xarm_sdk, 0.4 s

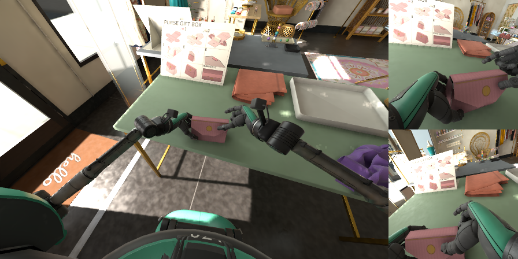R 486 -55 894, 23 73 -64, 95 -30 0, 51, tips 15 2 124, 15 93 126, 6 44 75, -10 40 66, -21 39 60. L 476 51 822, -2 -70 -71, -100 3 1, 39, tips 15 -10 124, 14 -82 125, 7 -45 63, -10 -43 56, -22 -42 51. Base. Camera 142 11 1269, 60 9 -80, 13 -99 -2
right.set_servo_cartesian([485.9, -54.8, 894.4, 179.9, -50.2, 72.6])
right.set_gripper_position(456)
right.move_thumb(15.1, 1.5, 124.4)
right.move_index(15.3, 92.5, 125.6)
right.move_middle(6.2, 43.5, 74.6)
right.move_ring(-9.8, 39.8, 66.3)
right.move_little(-21.5, 39.2, 60.0)
left.set_servo_cartesian([475.5, 50.8, 822.3, 179.5, -44.7, -91.1])
left.set_gripper_position(342)
left.move_thumb(15.0, -10.2, 124.4)
left.move_index(14.2, -82.3, 125.1)
left.move_middle(6.6, -45.4, 62.5)
left.move_ring(-10.0, -42.5, 55.7)
left.move_little(-21.9, -42.1, 50.7)
base.move(0.0, 0.0, 0.0)

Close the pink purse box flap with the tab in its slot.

right.set_servo_cartesian([468.3, -58.7, 884.2, 179.5, -50.4, 59.0])
right.set_gripper_position(442)
right.move_thumb(15.0, 2.8, 124.5)
right.move_index(15.3, 92.7, 125.6)
right.move_middle(6.3, 43.5, 74.1)
right.move_ring(-9.8, 39.8, 66.5)
right.move_little(-21.3, 39.2, 60.0)
left.set_servo_cartesian([475.1, 50.8, 822.2, 179.5, -44.6, -91.3])
left.set_gripper_position(208)
left.move_thumb(14.3, -34.2, 120.4)
left.move_index(16.5, -58.7, 121.3)
left.move_middle(6.5, -45.4, 62.3)
left.move_ring(-10.1, -42.8, 55.4)
left.move_little(-21.6, -42.1, 50.7)
base.move(0.0, -0.1, 0.0)
